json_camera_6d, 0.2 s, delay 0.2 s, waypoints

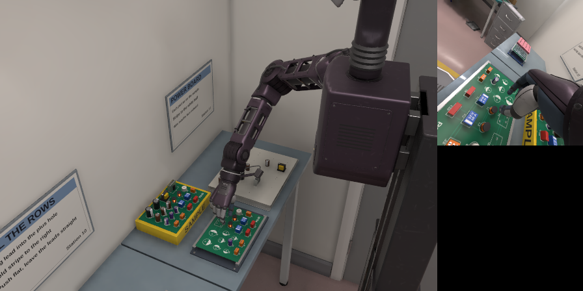R 25 219 1267, 5 82 57, -50 51 -70, 15, tips 13 20 105, 12 59 106, 6 36 62, -8 33 55, -18 32 50. Base. Camera 1792, -3 -81 -59
{"arm": {"position": [0.025, 0.219, 1.267], "rotation": [0.866, 0.249, -0.434, -0.498, 0.514, -0.698], "gripper": 0.015, "thumb": [0.013, 0.020, 0.105], "index": [0.012, 0.059, 0.106], "middle": [0.006, 0.036, 0.062], "ring": [-0.008, 0.033, 0.055], "little": [-0.018, 0.032, 0.050]}, "base": [0.000, 0.000, 0.000]}

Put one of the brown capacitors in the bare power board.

{"arm": {"position": [0.015, 0.149, 1.365], "rotation": [0.531, 0.473, -0.704, -0.847, 0.328, -0.418], "gripper": 0.016, "thumb": [0.013, 0.020, 0.105], "index": [0.012, 0.059, 0.106], "middle": [0.006, 0.036, 0.061], "ring": [-0.008, 0.033, 0.055], "little": [-0.018, 0.033, 0.049]}, "base": [0.000, 0.000, 0.000]}
